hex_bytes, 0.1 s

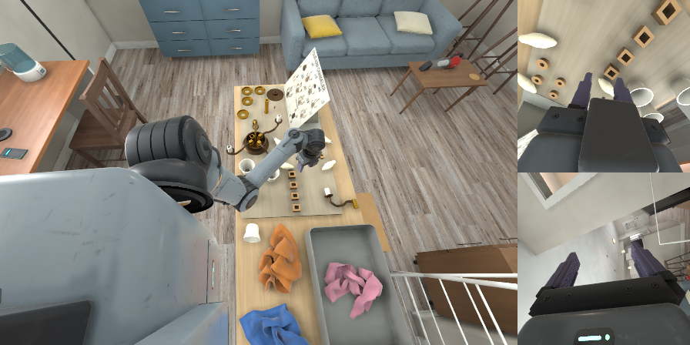R 452 242 -419, 98 -18 3, 16 95 26, 94. L 215 800 432, 3 100 1, -87 3 -48, 42. Base. Head 85 63. Camera 1757, 0 89 45, 100 0 0

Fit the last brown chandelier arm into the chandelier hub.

80080080080080080000090972D8157E681293F8CC800800800800800
